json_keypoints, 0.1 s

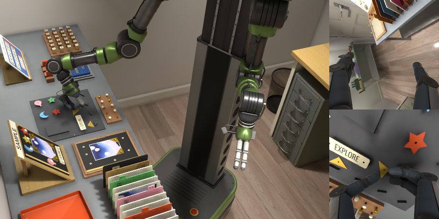R 398 -472 16, -1 9 -100, 11 -99 -9, 17, tips 0 -18 129, 12 17 130, -12 17 131. L 405 373 261, 69 32 -65, -59 -28 -76, 126, tips 0 75 145, 12 -74 147, -12 -74 147. Base. Camera 1414 688 1434, -62 -40 -68, -60 80 8
{"right": {"points": [398.8, -482.2, 135.5, 396.0, -453.2, 17.6, 399.9, -490.1, 14.3], "thumb": [0.0, -17.6, 129.4], "index": [11.5, 16.9, 130.4], "middle": [-11.5, 16.5, 130.6]}, "left": {"points": [321.8, 335.2, 338.6, 361.5, 353.3, 205.1, 447.6, 393.5, 316.1], "thumb": [0.0, 75.2, 145.4], "index": [11.5, -74.1, 146.5], "middle": [-11.5, -74.1, 146.5]}, "base": [0.0, 0.0, 0.000]}

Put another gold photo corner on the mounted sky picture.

{"right": {"points": [398.7, -482.4, 117.6, 395.9, -453.8, -0.4, 399.8, -490.3, -3.6], "thumb": [0.0, -17.2, 129.3], "index": [11.5, 17.0, 130.4], "middle": [-11.5, 16.1, 130.5]}, "left": {"points": [321.9, 335.2, 338.6, 361.6, 353.3, 205.0, 447.7, 393.5, 316.0]}, "base": [0.2, 0.0, 0.000]}
